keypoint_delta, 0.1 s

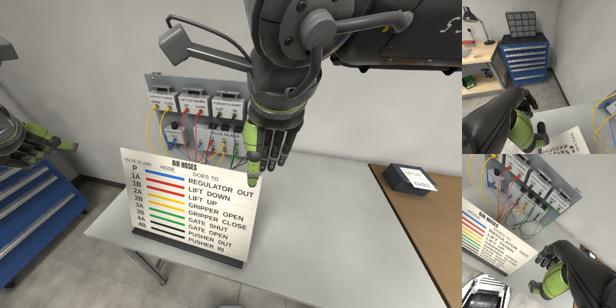R 41 206 199, -7 97 -24, 26 25 93, 36, tips 15 21 125, 21 72 125, 4 72 125, -13 73 122, -28 75 109. L -373 231 287, 18 84 52, 98 -13 -12, 15, tips 17 -26 107, 17 -68 108, 6 -43 74, -10 -40 66, -22 -39 60. Base. Camera 1442, 0 65 76, 100 0 0

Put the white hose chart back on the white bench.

done
